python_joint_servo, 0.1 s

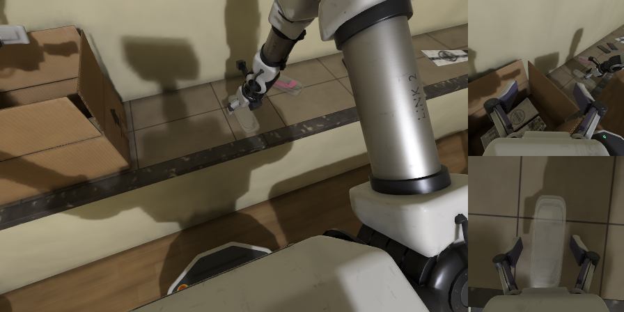R joints 131 0 108 145 -5 29, 625 -236 629, 46 5 -89, 11 -99 0, 84. L joints 168 21 112 74 -31 67, 599 216 981, 67 -62 -40, -67 -74 1, 96. Torso joints 362. Camera 120 -23 1161, 51 -18 -84, -34 -94 0
right.servo_j([2.295, 0.000, 1.892, 2.536, -0.093, 0.508])
right.gripper.move(0.084)
left.servo_j([2.939, 0.366, 1.956, 1.284, -0.538, 1.165])
left.gripper.move(0.096)
torso.move(0.362)

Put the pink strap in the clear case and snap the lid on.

right.servo_j([2.278, -0.001, 1.890, 2.625, -0.107, 0.419])
right.gripper.move(0.082)
